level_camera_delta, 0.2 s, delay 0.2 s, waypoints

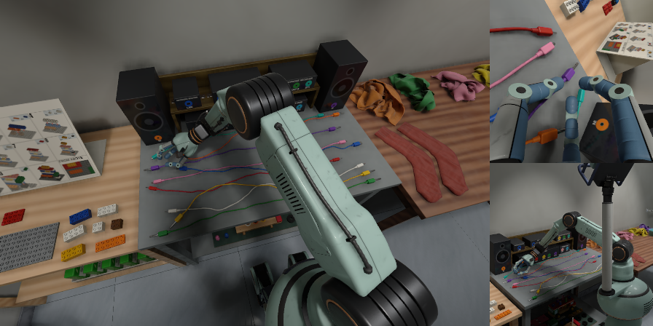R -306 656 428, -80 54 -25, -50 -39 77, 24, tips 0 -20 147, 18 10 147, -17 10 146. Base. Head -15 58. Camera 714, 0 85 53, 100 0 0

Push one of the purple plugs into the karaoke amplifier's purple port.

R464507493501500500501t500500500i501499499m500500500 B500500500 E501500
